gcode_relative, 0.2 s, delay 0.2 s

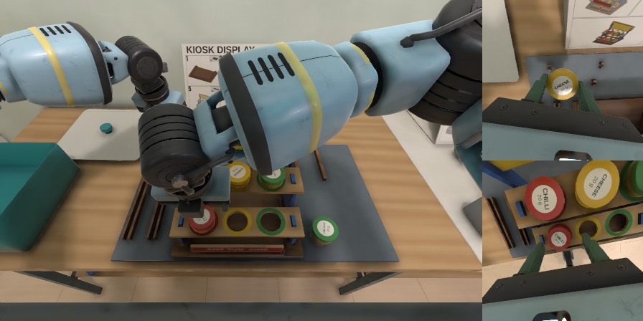R 373 74 149, 18 0 -98, 0 -100 0, 72. L 628 193 126, 17 -5 -98, -26 -96 0, 55. Base. Head 0 50. Camera 176 1 520, 64 0 -77, 0 -100 0

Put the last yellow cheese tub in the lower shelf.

T1 G91 G1 X-1.6 Y-42.9 Z-1.1 A-0.3 B1.8 C7.3 S74.5
T2 G91 G1 X-10.3 Y-6.7 Z45.9 A-0.1 B-0.2 C1.5 S45.4
